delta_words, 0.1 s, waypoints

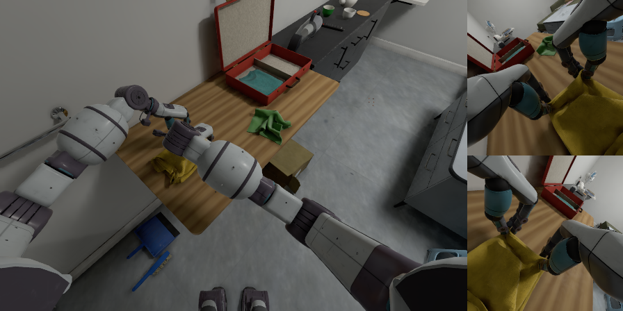R -128 661 482, -5 100 5, 45 -2 89, 3, tips 22 42 154, 30 66 155, 6 65 155. L -224 662 568, 5 100 -4, -84 2 -54, 0, tips 21 -45 154, 30 -65 155, 5 -62 154. Base. Head 0 56. Camera 727, 0 83 56, 100 0 0

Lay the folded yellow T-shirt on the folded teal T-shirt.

R right 1 up 13 tipnear 1 tipleft 1 close 2t502522493i499487495m500493497 L left 1 up 13 near 1 tipnear 1 tipleft 1t502482494i499514494m501504498 B500500500
